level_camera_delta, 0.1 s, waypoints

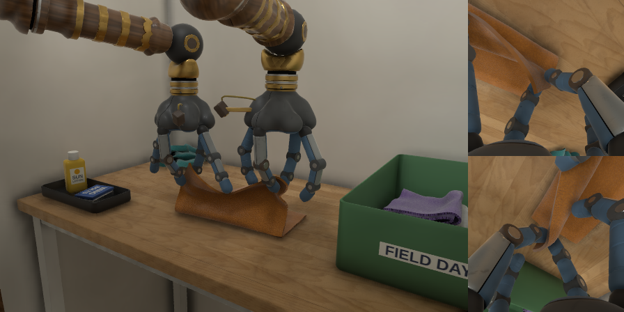R 82 240 721, -2 100 -3, 69 4 73, 0, tips 0 -6 176, 59 0 179, 0 14 180, -65 0 179. L -108 257 828, -1 100 -3, -69 -3 -72, 2, tips 0 10 179, 129 0 171, 4 -11 181, -116 0 177. Base. Camera 339, 0 25 97, 100 0 0

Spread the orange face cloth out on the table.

R506503510506500496501t500504497i499500500m500492496r500500500 L505503508506500497498t500492495i500500500m496513492r499500500 B500500500
